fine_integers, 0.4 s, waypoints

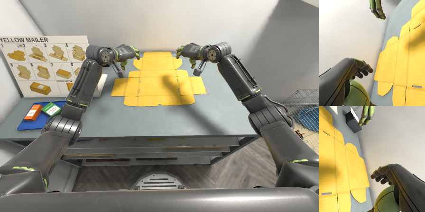R 686 -155 137, 53 -4 -85, 55 78 31, 84, tips 15 -3 124, 21 95 125, 4 97 125, -12 97 122, -28 97 106. L 682 141 135, 53 6 -85, -58 75 -31, 84, tips 15 3 124, 21 -95 125, 4 -97 125, -12 -97 122, -28 -97 106. Base. Head -1 54. Camera 97 -2 536, 59 -1 -81, -2 -100 0
68582,-15507,13663,8812,24381,1960,8382,1524,-262,12435,2099,9537,12550,402,9703,12531,-1246,9715,12167,-2821,9742,10598,68182,14141,13493,-9279,24241,-1870,8417,1528,302,12434,2100,-9538,12549,402,-9693,12529,-1249,-9690,12161,-2823,-9744,10598,0,0,0,-192,9373

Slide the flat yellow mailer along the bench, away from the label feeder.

72457,-16959,10114,8788,24375,1916,5177,1523,1319,12439,2099,8057,12557,404,8069,12533,-1244,8112,12170,-2748,8410,10948,72003,15682,9848,-9277,24218,-1877,5286,1525,-1183,12440,2100,-8058,12557,403,-8063,12531,-1248,-8215,12162,-2741,-8411,10947,3,3,-2,-192,9373
